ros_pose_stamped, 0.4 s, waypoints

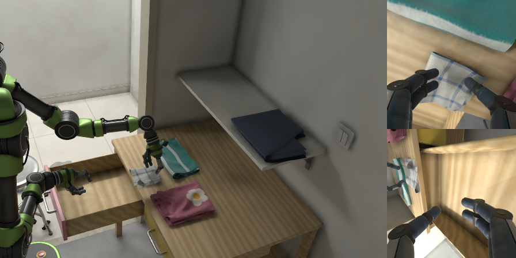R 373 10 786, 70 12 -70, -69 -12 -72, 35, tips 0 -27 146, 12 25 147, -12 25 147. L 695 -3 796, 0 3 -100, 26 -97 -3, 43, tips 0 31 145, 12 -30 147, -12 -30 147. Base. Camera 53 -1356 2104, 43 69 -58, 88 -46 10
right_pose: {position: {x: 0.3730, y: 0.0101, z: 0.7861}, orientation: {x: -0.705, y: 0.594, z: -0.250, w: 0.296}}
right_gripper: {position: 0.0352}
right_thumb: {thumb_x: 0.0000, thumb_y: -0.0269, thumb_z: 0.1456}
right_index: {index_x: 0.0115, index_y: 0.0254, index_z: 0.1467}
right_middle: {middle_x: -0.0115, middle_y: 0.0254, middle_z: 0.1469}
left_pose: {position: {x: 0.6952, y: -0.0027, z: 0.7959}, orientation: {x: -0.992, y: -0.129, z: -0.004, w: 0.014}}
left_gripper: {position: 0.0432}
left_thumb: {thumb_x: 0.0000, thumb_y: 0.0307, thumb_z: 0.1454}
left_index: {index_x: 0.0115, index_y: -0.0297, index_z: 0.1466}
left_middle: {middle_x: -0.0115, middle_y: -0.0296, middle_z: 0.1466}
base: {forward: 0.0000, left: 0.0000, turn_left: 0.000}

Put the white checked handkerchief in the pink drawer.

right_pose: {position: {x: 0.4159, y: 0.0019, z: 0.7804}, orientation: {x: -0.687, y: 0.598, z: -0.271, w: 0.312}}
right_gripper: {position: 0.0362}
right_thumb: {thumb_x: 0.0000, thumb_y: -0.0265, thumb_z: 0.1455}
right_index: {index_x: 0.0115, index_y: 0.0264, index_z: 0.1467}
right_middle: {middle_x: -0.0115, middle_y: 0.0255, middle_z: 0.1469}
left_pose: {position: {x: 0.6956, y: -0.0025, z: 0.7868}, orientation: {x: -0.992, y: -0.129, z: -0.004, w: 0.014}}
left_gripper: {position: 0.0440}
left_thumb: {thumb_x: 0.0000, thumb_y: 0.0317, thumb_z: 0.1462}
left_index: {index_x: 0.0115, index_y: -0.0293, index_z: 0.1466}
left_middle: {middle_x: -0.0115, middle_y: -0.0292, middle_z: 0.1466}
base: {forward: -0.0001, left: 0.0000, turn_left: 0.000}
